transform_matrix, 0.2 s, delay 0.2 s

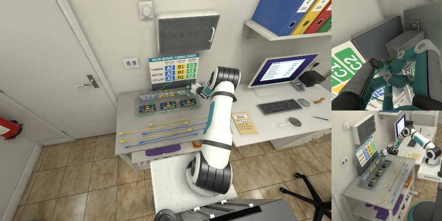R 795 -217 960, 86 14 -48, -25 95 -18, 14, tips 0 -2 143, 26 -8 108, 16 21 108, -4 16 146, 20 7 93. Base. Camera 15 171 1732, 58 -12 -81, -20 -98 0
matrix: -0.435 -0.251 0.865 0.795 -0.278 0.951 0.137 -0.217 -0.857 -0.181 -0.483 0.960; gripper: 0.014; thumb: 0.000 -0.002 0.143; index: 0.026 -0.008 0.108; middle: 0.016 0.021 0.108; ring: -0.004 0.016 0.146; little: 0.020 0.007 0.093
base: 0.000 0.000 0.000

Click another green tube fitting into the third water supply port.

matrix: -0.435 -0.251 0.865 0.795 -0.277 0.951 0.137 -0.217 -0.857 -0.180 -0.484 0.956; thumb: 0.000 0.015 0.129; index: 0.026 -0.008 0.109; middle: 0.016 0.022 0.108; ring: 0.001 -0.004 0.135; little: 0.020 0.007 0.094
